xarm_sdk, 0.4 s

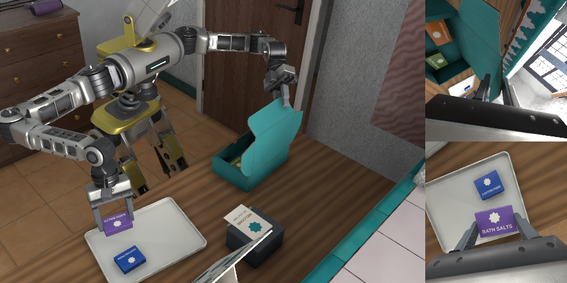R 402 -479 75, 25 -11 -96, -41 -91 0, 74. L 565 92 236, 57 -66 -49, 62 -5 79, 26. Base. Camera 1043 -920 928, -47 64 -61, 79 61 3
right.set_servo_cartesian([401.9, -478.9, 74.6, 180.0, -15.9, -24.2])
right.set_gripper_position(571)
left.set_servo_cartesian([564.9, 91.8, 236.4, 121.8, 22.6, 54.0])
left.set_gripper_position(202)
base.move(0.0, 0.0, 0.0)

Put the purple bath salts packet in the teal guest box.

right.set_servo_cartesian([424.4, -395.0, 94.2, 180.0, -16.0, -19.0])
right.set_gripper_position(553)
left.set_servo_cartesian([536.6, 144.6, 262.2, 132.5, 23.2, 60.5])
base.move(-0.1, 0.0, 0.0)
